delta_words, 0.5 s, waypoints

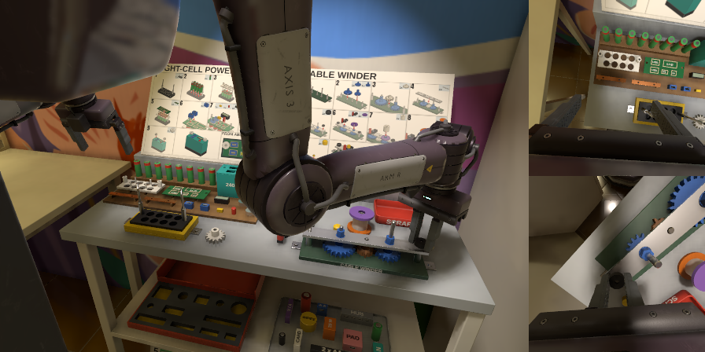R 320 394 531, 0 100 0, -60 0 80, 22. L -380 273 729, 7 94 34, 98 0 -19, 110. Base. Camera 457, 0 43 90, 100 -1 0

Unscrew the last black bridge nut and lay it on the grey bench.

R right 1 away 1 ccw 67 close 22 L right 0 B500500500
